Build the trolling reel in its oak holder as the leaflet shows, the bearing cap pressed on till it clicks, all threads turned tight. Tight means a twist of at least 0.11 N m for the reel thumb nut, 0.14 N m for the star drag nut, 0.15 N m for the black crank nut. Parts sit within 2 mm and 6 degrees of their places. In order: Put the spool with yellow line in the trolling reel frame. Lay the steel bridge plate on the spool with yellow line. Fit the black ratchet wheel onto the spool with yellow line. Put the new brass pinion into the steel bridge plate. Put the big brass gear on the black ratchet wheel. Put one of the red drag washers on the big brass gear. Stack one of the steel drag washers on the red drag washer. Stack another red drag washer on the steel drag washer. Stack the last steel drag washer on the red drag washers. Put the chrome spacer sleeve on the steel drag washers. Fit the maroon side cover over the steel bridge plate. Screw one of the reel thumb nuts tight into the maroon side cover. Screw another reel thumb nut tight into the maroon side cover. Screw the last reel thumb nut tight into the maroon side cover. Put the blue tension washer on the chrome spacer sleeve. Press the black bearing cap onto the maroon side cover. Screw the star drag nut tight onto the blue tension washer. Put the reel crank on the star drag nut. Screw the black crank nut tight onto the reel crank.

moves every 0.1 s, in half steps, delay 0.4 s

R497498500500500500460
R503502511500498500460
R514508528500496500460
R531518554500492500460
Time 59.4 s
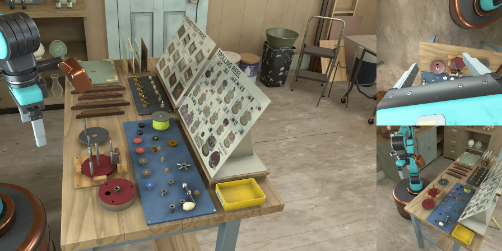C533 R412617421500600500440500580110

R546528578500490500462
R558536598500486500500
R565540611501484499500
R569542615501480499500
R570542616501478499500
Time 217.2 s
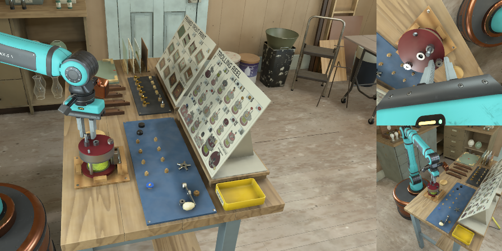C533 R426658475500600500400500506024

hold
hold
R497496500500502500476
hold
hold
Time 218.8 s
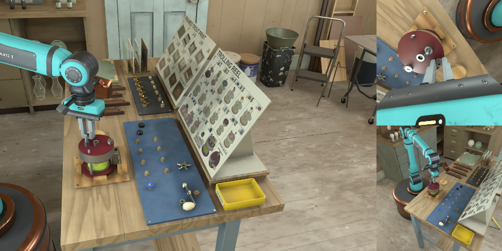C533 R426658475500600500403500524016

R497496500499642499500
R497496500500642500500
R497496500500642500500
R497496500499642501500
R496496501499644501500
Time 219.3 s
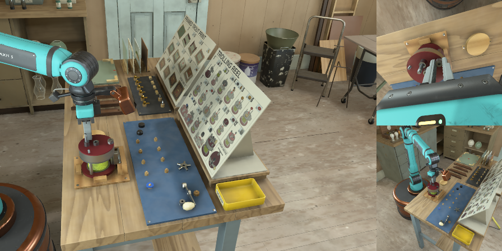C533 R426658475500600500483500599016

R496496501499644501500
R496496501499644501500
R497496500500642500500
R497496500500642500500
R497496500500642500500
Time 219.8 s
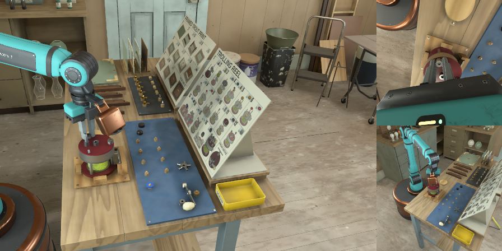C533 R426658475500600500576500564016

R497496500500642500500
R497496500500644500500
R499496501501644501500
R499496501501644501500
R499496501500618500500
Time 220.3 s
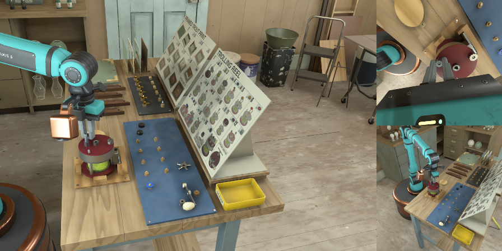C533 R426658475501600500594500466016

R497496500500572500500
R497496500500530500510
R497496500500506500508
hold
hold
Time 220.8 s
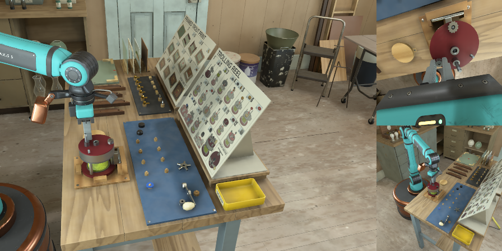C533 R426658475500600500519500402016

R497498500500474500500
R497498500500430500500
R497498500500388500500
R499498501500366500500
R497498503500358500500
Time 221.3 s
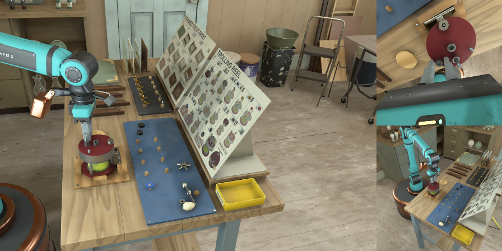C533 R426658475500600500506500400024

R497498503500358500500
R496498501500356500500
R497498500500358500500
R497498500500356500500
R497496500501358499500
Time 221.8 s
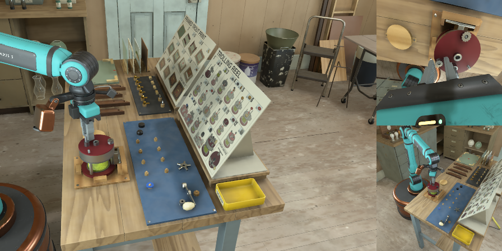C533 R427658475500600500571500429024

R497496500501356499500
R497496500500358497500
R497498500500356497500
R497498500501358499500
R497498500500358500500
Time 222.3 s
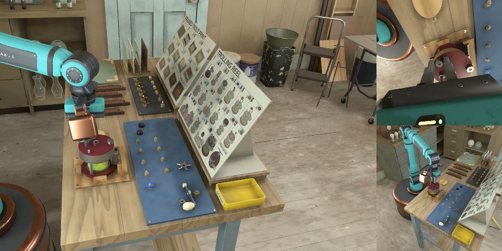C533 R426658475499600500597501526024

R497498500500358500500
R497498500500356500500
R497496500501356499500
R497496500501358499500
R497496500501358499500
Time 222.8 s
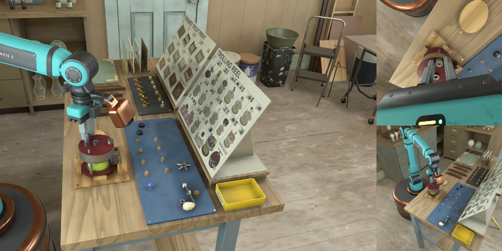C533 R426658475500600500526500597024

R497498500500358500500
R497498500500356500500
R497498500499356501500
R497498500500358503500
R497498500500358503500
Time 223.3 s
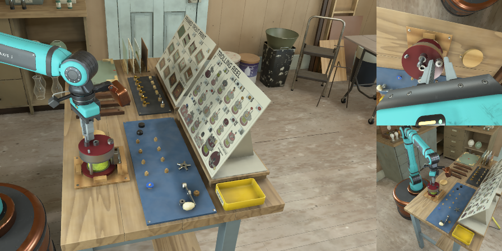C533 R426658475500600500437500578024

R499498501501358501500
R499498501500382500500
R497496500500426500500
R497498500
hold
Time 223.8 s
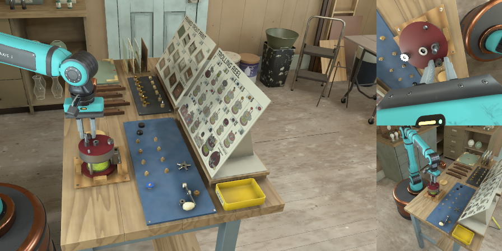C533 R426658475500600500403500474024

hold
hold
R497496500500500500476
hold
hold
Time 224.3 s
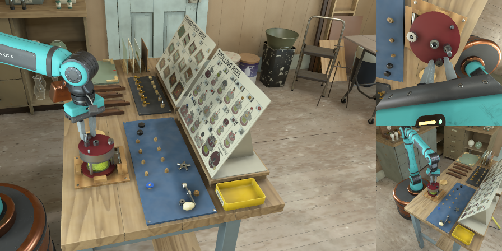C533 R426658475500600500430500428024

hold
R497496500500508500500
R497496500500544500500
R497496500500586500500
R497496500500620500500
R497496500499632499500
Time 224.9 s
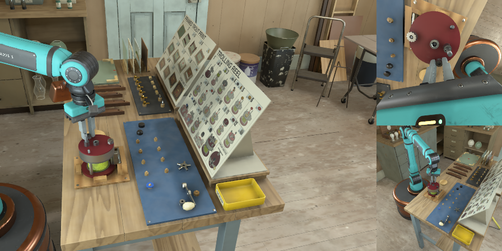C533 R426658475500600500430500428016

R497496500499634499500
R497496500499634499500
R497496500500634500500
R497496500500634500500
R497496500499634499500
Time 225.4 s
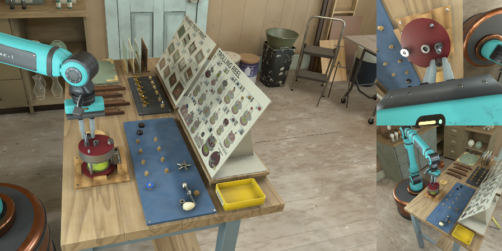C533 R426658475500600500402500479016

R497496500499634499500
R497496500499634499500
R497496500499634499500
R497496500499634499500
R497496500499634499500
